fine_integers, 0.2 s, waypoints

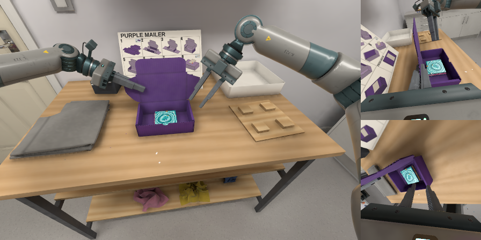R 590 -147 128, -5 53 -85, -60 -69 -39, 36. L 698 56 137, -4 -87 -50, -100 4 0, 2. Base. Camera 138 -13 458, 73 -11 -68, -16 -99 0
59044,-14745,12796,-24853,8152,3001,3561,69810,5576,13688,15444,-16072,8921,246,0,0,0

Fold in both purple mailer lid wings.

59558,-17996,13497,-23231,9890,5029,3561,69794,5587,13669,15444,-16083,8940,0,-1,-3,0
